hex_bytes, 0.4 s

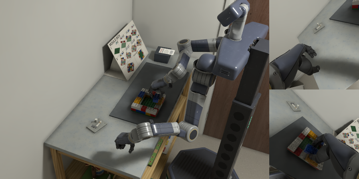R 166 1165 1417, 0 100 0, -95 0 30, 26, tips 14 25 125, 23 66 126, 6 66 125, -10 43 56, -22 41 51. L -12 1191 1024, 0 100 -1, 83 0 -56, 39, tips 15 -19 124, 24 -73 125, 7 -73 125, -10 -40 66, -21 -39 59. Base. Camera 1269, 2 62 79, 100 -3 0

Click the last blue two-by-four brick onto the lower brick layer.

8EF7808F38007F78EBE22800800800800800800800800800800800800800800800800800800800800800982800800800800800800800800800800800800800800800800800800
